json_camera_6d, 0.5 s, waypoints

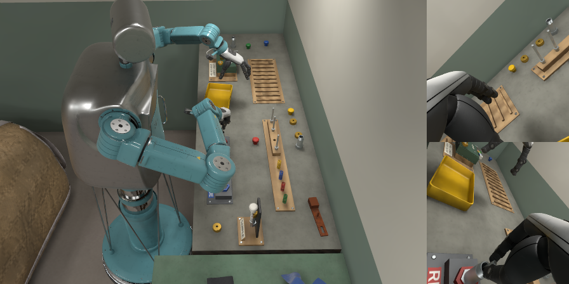R 34 -53 1513, 6 65 76, 62 -62 49, 0, tips 15 37 125, 16 58 126, 6 44 64. L 92 -287 1662, 1 71 71, -100 1 0, 96, tips 15 12 123, 21 -106 124, 4 -106 125. Base. Camera 1139, -1 -71 -71
{"right": {"position": [0.034, -0.053, 1.513], "rotation": [-0.785, -0.436, 0.439, 0.616, -0.620, 0.486], "gripper": 0.000, "thumb": [0.015, 0.037, 0.125], "index": [0.016, 0.058, 0.126], "middle": [0.006, 0.044, 0.064]}, "left": {"position": [0.092, -0.287, 1.662], "rotation": [0.006, 0.706, -0.708, -1.000, 0.011, 0.002], "gripper": 0.096, "thumb": [0.015, 0.012, 0.123], "index": [0.021, -0.106, 0.124], "middle": [0.004, -0.106, 0.125]}, "base": [0.000, 0.000, 0.000]}

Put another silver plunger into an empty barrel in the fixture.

{"right": {"position": [0.094, -0.077, 1.473], "rotation": [-0.719, -0.490, 0.493, 0.692, -0.574, 0.438], "gripper": 0.013, "thumb": [0.015, 0.027, 0.125], "index": [0.015, 0.067, 0.126], "middle": [0.006, 0.044, 0.071]}, "left": {"position": [0.092, -0.287, 1.661], "rotation": [0.006, 0.706, -0.708, -1.000, 0.011, 0.002], "gripper": 0.096, "thumb": [0.015, 0.012, 0.123], "index": [0.021, -0.106, 0.124], "middle": [0.004, -0.106, 0.125]}, "base": [0.000, 0.000, 0.000]}
